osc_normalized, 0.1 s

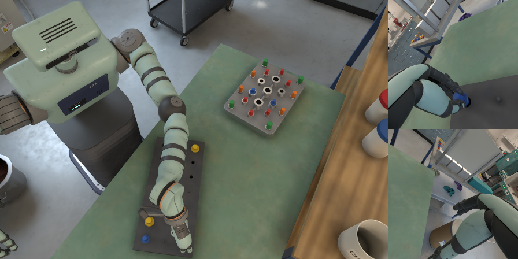R 508 -325 334, 0 0 -100, 98 -21 0, 81, tips 13 -10 103, 18 89 104, 3 90 105. L 735 -62 48, 0 0 -100, -97 23 0, 6, tips 12 -30 104, 20 -49 106, 5 -48 105. Base. Camera 845 -125 908, -37 35 -86, 68 74 1

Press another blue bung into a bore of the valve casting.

[0.000, 0.000, 0.000, 0.000, 0.000, 0.000, -1.00, 0.000, 0.000, 0.000, 0.000, 0.000, 0.000, 0.000, 0.000, 0.000, -0.010, 0.049, 0.111, 0.001, 0.000, 0.040, 1.00, 0.000, 0.000, 0.000, 0.001, 0.006, 0.000, 0.000, 0.000, 0.000, 0.000, 0.000, 0.000]
